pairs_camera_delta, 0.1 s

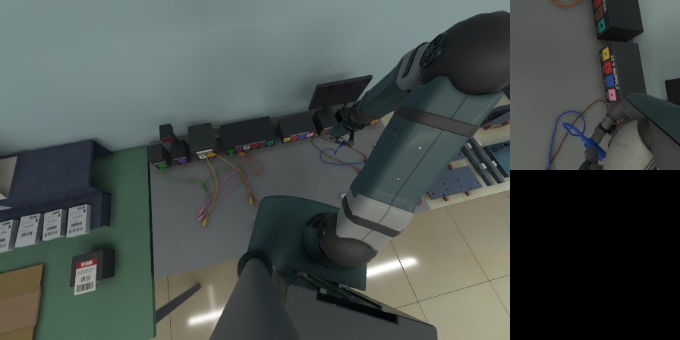R 372 -108 820, 52 51 69, -57 -39 72, 1, tips 18 35 107, 19 56 108, 6 45 63. Base. Head 15 69. Camera 903, 0 -36 -93

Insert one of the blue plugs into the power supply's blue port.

position x=-26 y=-2 z=+32 rotation rx=-0.7 ry=-3.2 rz=-13.7 grip=-1 thumb thumb_x=+1 thumb_y=+12 thumb_z=-6 index index_x=+2 index_y=-12 index_z=-8 middle middle_x=+0 middle_y=+0 middle_z=+0 | base forward=+0 left=+0 turn_left=+0.0 | head pan=-0.2 tilt=+0.0
